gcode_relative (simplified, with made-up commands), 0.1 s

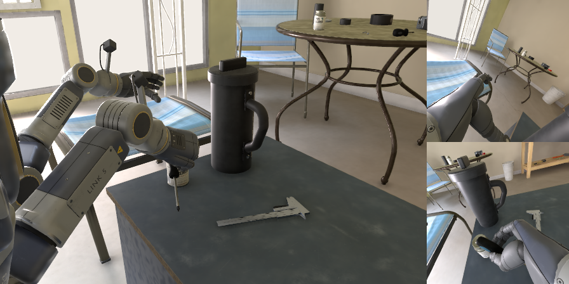R 490 119 119, 24 68 -70, 88 -45 -13, 16, tips 15 30 124, 24 61 125, 5 60 125, -10 42 56, -22 42 51. L 634 352 185, 73 -54 -42, -61 -79 -6, 96, tips 15 37 106, 21 -130 107, 4 -130 108, -13 -131 105, -30 -122 86. Camera 95 -446 467, 61 67 -42, 74 -68 0

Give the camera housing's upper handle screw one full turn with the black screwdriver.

T1 G91 G1 X5.1 Y-6.9 Z5.9 A3.8 B-0.5 C-1.5 S0.9
T2 G91 G1 X0.4 Y-3.5 Z-0.2 A-0.4 B-0.2 C0.1 S96.0
